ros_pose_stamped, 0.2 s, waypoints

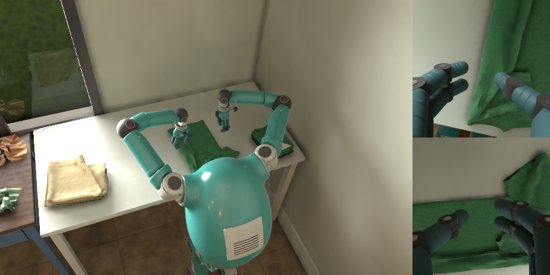R 474 -193 135, 0 -1 -100, -100 -2 0, 30, tips 0 -24 145, 12 23 147, -12 23 147. L 444 63 120, 4 0 -100, 24 -97 1, 30, tips 0 24 145, 12 -23 147, -12 -23 147. Base. Camera -726 443 1608, 59 -27 -76, -37 -93 4
right_pose: {position: {x: 0.4737, y: -0.1926, z: 0.1348}, orientation: {x: 0.715, y: -0.699, z: 0.002, w: 0.003}}
right_gripper: {position: 0.0300}
right_thumb: {thumb_x: 0.0000, thumb_y: -0.0239, thumb_z: 0.1455}
right_index: {index_x: 0.0115, index_y: 0.0233, index_z: 0.1468}
right_middle: {middle_x: -0.0115, middle_y: 0.0231, middle_z: 0.1469}
left_pose: {position: {x: 0.4440, y: 0.0628, z: 0.1198}, orientation: {x: 0.992, y: 0.121, z: 0.019, w: 0.004}}
left_gripper: {position: 0.0298}
left_thumb: {thumb_x: 0.0000, thumb_y: 0.0240, thumb_z: 0.1450}
left_index: {index_x: 0.0115, index_y: -0.0229, index_z: 0.1468}
left_middle: {middle_x: -0.0115, middle_y: -0.0229, middle_z: 0.1468}
base: {forward: 0.0000, left: 0.0000, turn_left: 0.000}

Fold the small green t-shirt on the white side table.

right_pose: {position: {x: 0.4935, y: -0.1964, z: 0.1332}, orientation: {x: 0.715, y: -0.699, z: 0.003, w: 0.003}}
right_gripper: {position: 0.0299}
right_index: {index_x: 0.0115, index_y: 0.0235, index_z: 0.1467}
right_middle: {middle_x: -0.0115, middle_y: 0.0236, middle_z: 0.1467}
left_pose: {position: {x: 0.4216, y: 0.0539, z: 0.1199}, orientation: {x: 0.999, y: 0.041, z: 0.006, w: 0.001}}
left_gripper: {position: 0.0304}
left_thumb: {thumb_x: 0.0000, thumb_y: 0.0243, thumb_z: 0.1450}
left_index: {index_x: 0.0115, index_y: -0.0230, index_z: 0.1470}
left_middle: {middle_x: -0.0115, middle_y: -0.0230, middle_z: 0.1470}
base: {forward: 0.0000, left: -0.0001, turn_left: 0.000}
